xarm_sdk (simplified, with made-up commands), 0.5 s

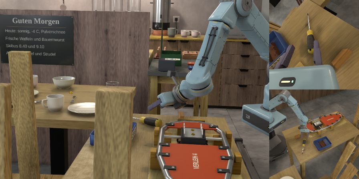R 612 51 71, 47 -67 -58, -84 -54 -6, 58. Base. Camera 1077 1417 445, -25 -95 -21, -97 25 2
arm.set_servo_cartesian([612.2, 51.3, 71.3, -173.9, -54.3, -62.4])
arm.set_gripper_position(685)
base.move(0.0, 0.0, 0.0)

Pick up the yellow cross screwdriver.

arm.set_servo_cartesian([611.9, 44.2, 52.5, -180.6, -55.9, -53.1])
base.move(-0.1, -0.1, 0.0)
